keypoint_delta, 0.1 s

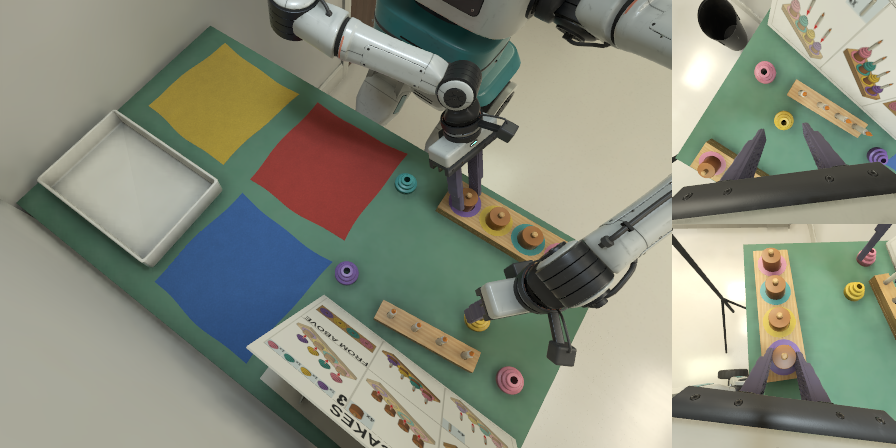R 271 766 363, 28 90 -33, -76 0 -64, 40. L 274 719 122, 0 100 0, -98 0 -18, 68. Base. Camera 1590, 0 93 37, 100 0 0

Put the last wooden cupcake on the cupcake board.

R500500500518500516482500485 L500500500 B500500500
